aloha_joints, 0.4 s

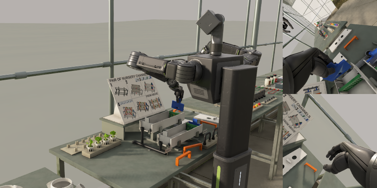R joints 113 82 -99 104 95 -57 2, 523 -379 1223, 13 5 -99, 93 34 14, 20, tips 12 23 105, 20 56 105, 5 56 105, -8 34 55, -18 33 49. L joints 98 18 -117 116 52 -30 40, 390 -94 1031, 12 -6 -99, -16 98 -8, 1, tips 12 -31 104, 20 -45 106, 4 -45 106, -9 -36 47, -18 -35 43. Torso joints 837. Base. Camera -933 1296 1545, 75 -61 -24, -62 -78 2
[1.704, 0.314, -2.035, 2.032, 0.904, -0.522, 0.690, 0.01, 0.012, -0.031, 0.104, 0.020, -0.045, 0.106, 0.004, -0.045, 0.106, -0.009, -0.036, 0.047, -0.018, -0.035, 0.043, 1.971, 1.435, -1.733, 1.809, 1.655, -0.998, 0.037, 0.24, 0.012, 0.023, 0.105, 0.020, 0.056, 0.105, 0.005, 0.056, 0.105, -0.008, 0.034, 0.055, -0.018, 0.033, 0.049, 0.837, 0.000, 0.000, 0.000]

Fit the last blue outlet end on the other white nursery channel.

[1.660, 0.320, -2.033, 2.022, 0.853, -0.525, 0.699, 0.00, 0.015, -0.045, 0.099, 0.018, -0.037, 0.103, 0.005, -0.037, 0.101, -0.009, -0.037, 0.047, -0.018, -0.035, 0.043, 1.971, 1.436, -1.733, 1.809, 1.655, -0.998, 0.037, 0.24, 0.012, 0.024, 0.105, 0.020, 0.056, 0.105, 0.006, 0.056, 0.105, -0.009, 0.034, 0.055, -0.018, 0.033, 0.050, 0.837, 0.000, 0.000, 0.000]
